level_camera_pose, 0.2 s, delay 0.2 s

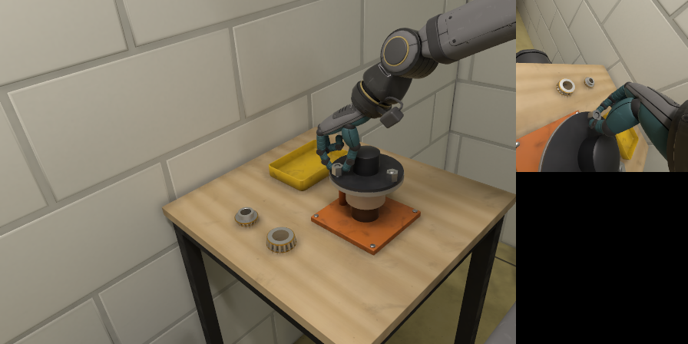R 94 374 622, 1 100 0, -91 1 42, 8, tips 13 24 104, 13 52 105, 5 38 52. Base. Camera 504, -6 51 86, 99 12 0
R523593405501600500409501542008t500500500i500500500m500500500 B500500500

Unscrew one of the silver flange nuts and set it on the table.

R524593405500600500450501586011t500498500i501503500
